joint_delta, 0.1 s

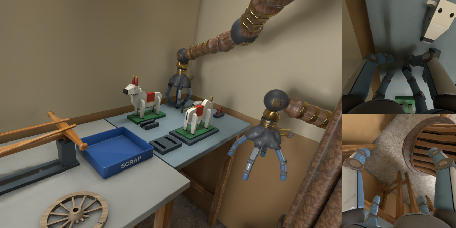R joints 50 22 -117 113 20 -102 -68, 339 59 787, 0 -1 -100, -79 62 0, 195, tips 0 -110 179, 109 0 179, 0 109 179, -109 0 179. L joints -14 70 102 49 -82 -68 53, 826 387 846, 0 0 -100, 3 -100 0, 45, tips 0 32 179, 32 0 179, 0 -32 179, -32 0 179. Torso joints 469. Base. Camera -377 456 1273, 92 -3 -39, 2 -99 11

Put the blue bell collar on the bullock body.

Rt500500500 L486506502529506495484501t500500500i499500500m500500500r500501500 B500500500
